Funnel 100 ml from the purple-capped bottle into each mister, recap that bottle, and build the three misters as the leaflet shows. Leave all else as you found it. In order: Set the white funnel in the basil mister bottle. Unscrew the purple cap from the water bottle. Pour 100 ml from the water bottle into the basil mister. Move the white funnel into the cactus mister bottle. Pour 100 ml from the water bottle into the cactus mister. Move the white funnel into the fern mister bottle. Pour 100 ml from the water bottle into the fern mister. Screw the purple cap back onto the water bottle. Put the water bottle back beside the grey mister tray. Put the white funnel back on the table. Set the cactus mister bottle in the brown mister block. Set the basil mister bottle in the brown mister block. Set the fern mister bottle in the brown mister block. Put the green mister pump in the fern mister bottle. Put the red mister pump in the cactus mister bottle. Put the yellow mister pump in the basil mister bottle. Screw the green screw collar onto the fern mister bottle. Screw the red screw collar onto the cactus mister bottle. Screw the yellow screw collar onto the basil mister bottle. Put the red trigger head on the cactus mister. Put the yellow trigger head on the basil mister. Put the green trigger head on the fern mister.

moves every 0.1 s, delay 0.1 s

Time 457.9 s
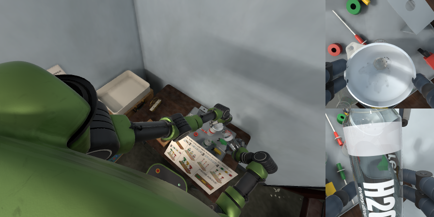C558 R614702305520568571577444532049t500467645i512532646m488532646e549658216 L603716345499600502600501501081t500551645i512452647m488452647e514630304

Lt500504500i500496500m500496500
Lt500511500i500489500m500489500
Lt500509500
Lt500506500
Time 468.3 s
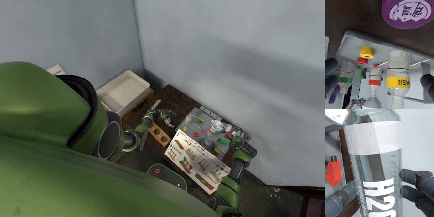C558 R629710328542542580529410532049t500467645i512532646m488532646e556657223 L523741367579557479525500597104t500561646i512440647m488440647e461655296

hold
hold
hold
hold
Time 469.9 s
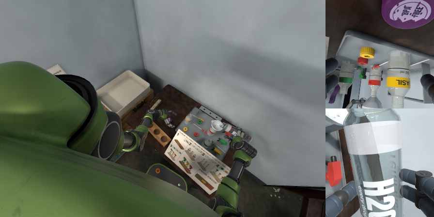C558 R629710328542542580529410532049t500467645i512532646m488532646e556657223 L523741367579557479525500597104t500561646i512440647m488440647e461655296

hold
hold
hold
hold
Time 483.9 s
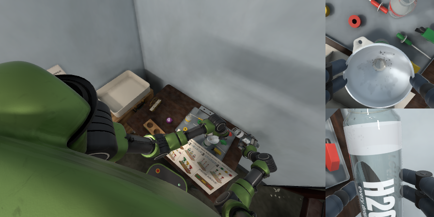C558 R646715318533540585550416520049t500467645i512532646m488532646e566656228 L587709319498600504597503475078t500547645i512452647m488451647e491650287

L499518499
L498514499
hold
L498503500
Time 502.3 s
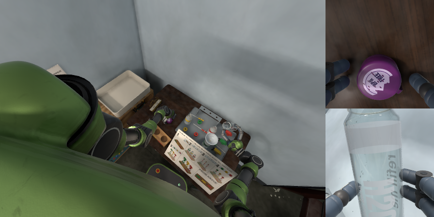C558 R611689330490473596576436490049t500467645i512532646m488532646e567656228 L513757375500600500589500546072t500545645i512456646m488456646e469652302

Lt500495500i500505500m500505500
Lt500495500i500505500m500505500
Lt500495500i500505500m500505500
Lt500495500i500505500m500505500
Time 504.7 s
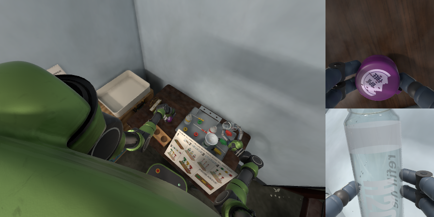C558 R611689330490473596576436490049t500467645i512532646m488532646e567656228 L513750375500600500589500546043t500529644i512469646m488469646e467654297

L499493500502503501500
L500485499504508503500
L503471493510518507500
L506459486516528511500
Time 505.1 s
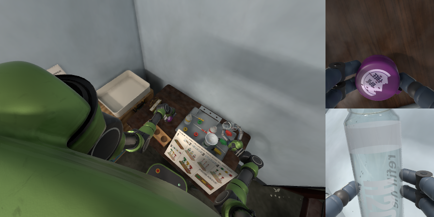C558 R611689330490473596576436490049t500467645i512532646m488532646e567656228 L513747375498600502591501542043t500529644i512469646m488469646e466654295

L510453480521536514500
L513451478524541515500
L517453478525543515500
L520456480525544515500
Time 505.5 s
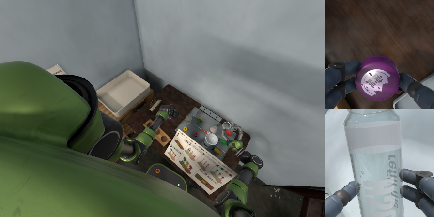C558 R611689330490473596576436490049t500467645i512532646m488532646e567656228 L516733370489596527599509506043t500529644i512469646m488469646e462657284

L524458483525544515500
L527460486525544514500
L530460488524544514500
L533461488524545513500
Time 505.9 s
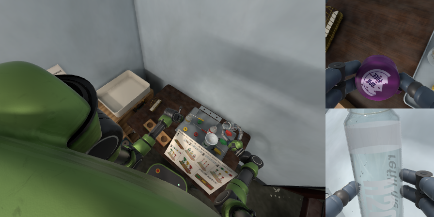C558 R611689330490473596576436490049t500467645i512532646m488532646e567656228 L525718366497581559586532461043t500529644i512469646m488469646e457658273

L536461488524545513500
L539462487525545513500
L542463486525544513500
L544464485525544514500
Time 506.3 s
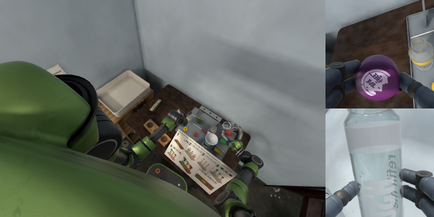C558 R611689330490473596576436490049t500467645i512532646m488532646e567656229 L538706363519563575554557438043t500529644i512469646m488469646e455658272

L545464483524544515500
L546464481524544515500
L547465479524544516500
L547465477525544516500
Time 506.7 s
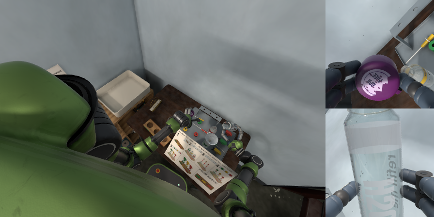C558 R611689330490473596576436490049t500467645i512532646m488532646e567656229 L553695357546549574512579440043t500529644i512469646m488469646e457658273

L546465474525543518500
L545464472525543519500
L543462470524542521500t500475492i500523493m500524493
L540460469524541523500
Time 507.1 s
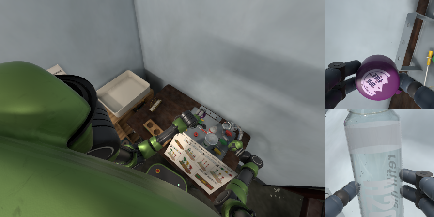C558 R611689330490473596576436490049t500467645i512532646m488532646e567656229 L568683349569542559472590468043t500529644i512469646m488469646e462657277

L537455467523539526500
L533451465522537529500
L527446463519534530500
L520446463516529530500
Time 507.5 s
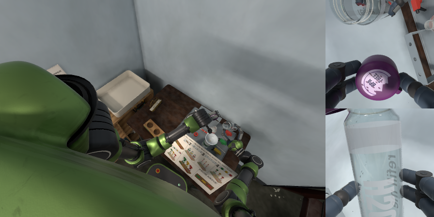C558 R611689330490473596576436490049t500467645i512532646m488532646e567656228 L580669338575552539440580507043t500529644i512469646m488469646e474655281

L514455466511523526500
L510468472507517521500
L507484481504512514500
L504496489502508509500
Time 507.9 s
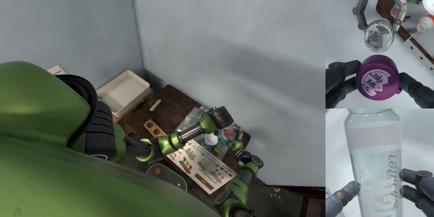C558 R611689330490473596576436490049t500467645i512532646m488532646e566656229 L584658329569566530427563528043t500529644i512469646m488469646e485652283

L502501495
hold
hold
hold
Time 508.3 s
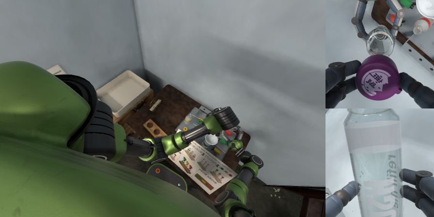C558 R611689330490473596576436490049t500467645i512532646m488532646e566656228 L585658327566570528425558533043t500529644i512469646m488469646e489651283

hold
hold
L500503498
L502507496500501500500
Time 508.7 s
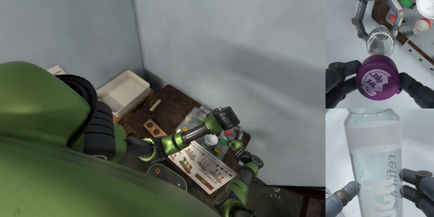C558 R611689330490473596576436490049t500467645i512532646m488532646e566656229 L585658327566570528425558533043t500529644i512469646m488469646e489651283

L504512492
L506516490499502500500
L506516490
L506514492
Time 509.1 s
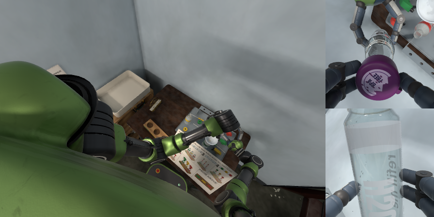C558 R611689330490473596576436490049t500467645i512532646m488532646e566656229 L587663325567570526426558534043t500529644i512469646m488469646e488651282

L504510495
L504507498
L504506500
L505506501
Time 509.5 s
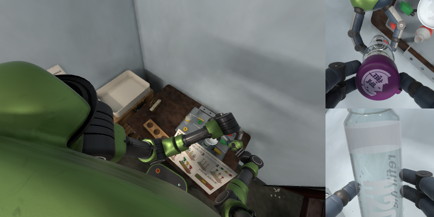C558 R611689330490473596576436490049t500467645i512532646m488532646e566656229 L589666324567570526426558534043t500529644i512469646m488469646e489651282

L504505502
L504505501
hold
L501503501
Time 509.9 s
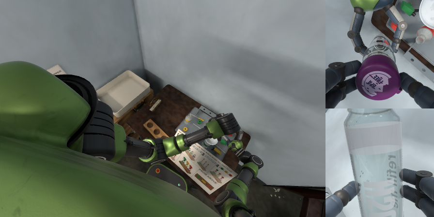C558 R611690330491473596576436490049t500467645i512532646m488532646e566656229 L590667324567570525426558534043t500529644i512470646m488470646e489651282

hold
hold
L500501503
L500500504
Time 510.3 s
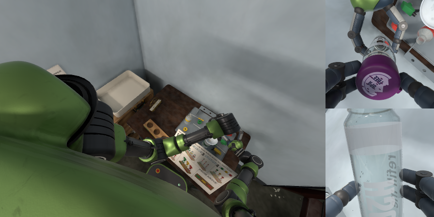C558 R611690330491473596576436490049t500467645i512532646m488532646e567656229 L591668324567570525426559534043t500529644i512470645m488470646e489651282

L499501504
L497503502
L497504499
L498505497
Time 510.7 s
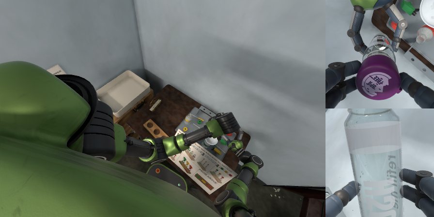C558 R611690330491473596576436490049t500467645i512532646m488532646e567656229 L590668325567570525426559534043t500529644i512470645m488470646e489651282

L499504496
L501502496
L502500497
L503499499
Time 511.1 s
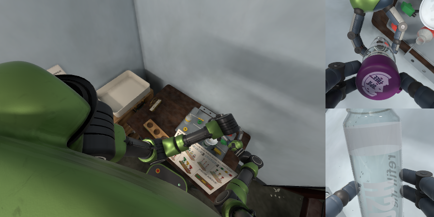C558 R611690330491473596576436490049t500467645i512532646m488532646e567656229 L590668324567570525427559534043t500529644i512470645m488470646e489651282

L503498502
L502498504
L500499506
L498501505
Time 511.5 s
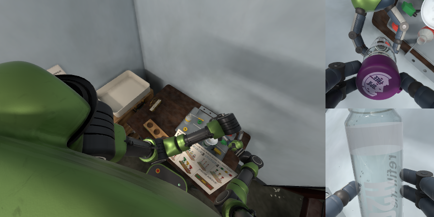C558 R611690330491473596576436490049t500467645i512533646m488533646e567656229 L591667324567570525426558534043t500530645i512470645m488470646e490651282

L498502502
L498503499
hold
hold
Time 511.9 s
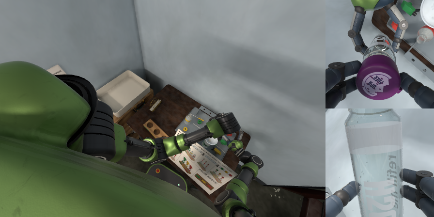C558 R611690330491473596576436490049t500467645i512533646m488533646e567656229 L591667324567570525426559534043t500530645i512470645m488470646e489651282

hold
hold
L500501503
L499500505
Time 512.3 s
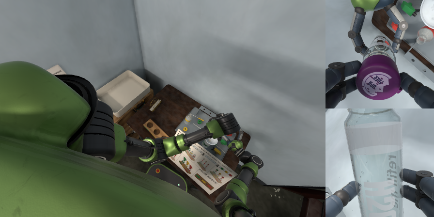C558 R611690330491473596576436490049t500467645i512533646m488533646e567656229 L591667324567570525426559534043t500530645i512470645m488470646e489651282

L498502505
L496504503i500521495m500524492
L496506499
L497506496
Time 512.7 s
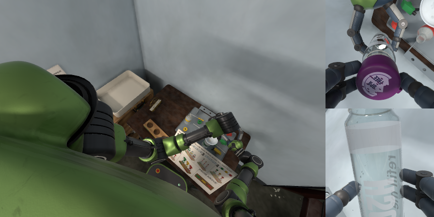C558 R611690330491473596576436490049t500467645i512533646m488533646e566656229 L590668325567570525427559534043t500530645i512470645m488470646e489651282

L499504494
L501502494
L503500496
L505498498
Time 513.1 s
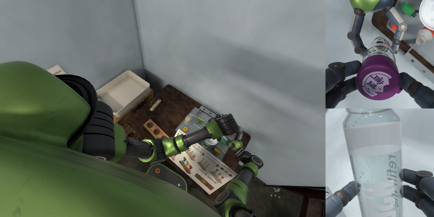C558 R611690330491473596576436490049t500467645i512533646m488533646e567656229 L590668323567569525427559534043t500530645i512470645m488470646e488651282

L504497502
L503497506
L500498508
L497500507
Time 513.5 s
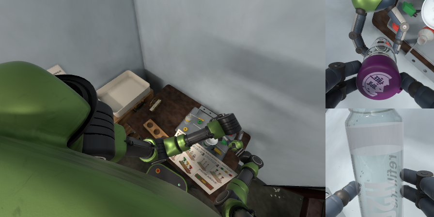C558 R611690330491473596576436490049t500467645i512533646m488533646e567656229 L591667324567570525426558534043t500530645i512470645m488470646e490651282

L497503503
L497504499
L498504497
L499503498
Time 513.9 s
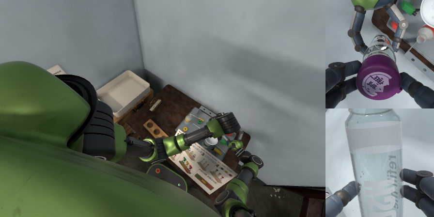C558 R611690330491473596576436490049t500467645i512533646m488533646e567656229 L591667325567570525426559534043t500530645i512470645m488470646e490651282

hold
hold
L501503501
L502504502502501501500
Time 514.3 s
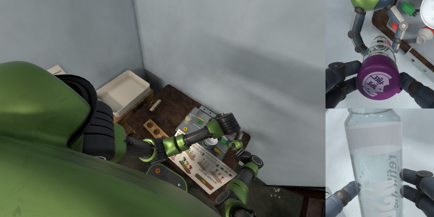C558 R611690330491473596576436490049t500467645i512533646m488533646e567656229 L591668324567570525426559534043t500530645i512470645m488470646e489651282

L502505502511511505500
L502505502522523509500
L501505502533535513500
L500504502540542516500
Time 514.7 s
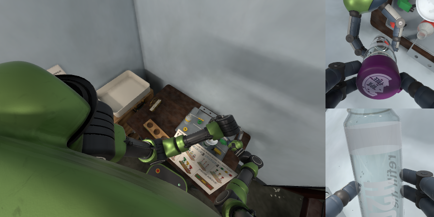C558 R611689330491473596576436489049t500467645i512533646m488533646e566656229 L592669325567570524432546557043t500530645i512470646m488470646e488652281

L498500501544546517500
L498499501545548518500
L498499501546549518500
L498499501546549517500
